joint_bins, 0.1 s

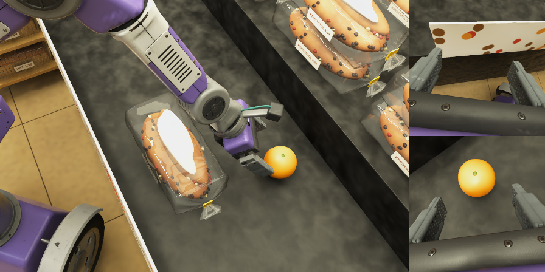R joints 56 28 -19 103 146 6 34, 221 -708 106, 21 -54 -82, -93 -36 0, 94. L joints -3 21 -7 140 96 31 21, 385 37 202, 35 -71 -61, -88 -47 4, 94. Torso joints 171. Camera -199 -682 805, 50 12 -86, 29 -96 4

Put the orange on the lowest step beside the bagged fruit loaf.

127 128 128 128 129 128 128 255 128 128 128 128 128 128 128 255 128
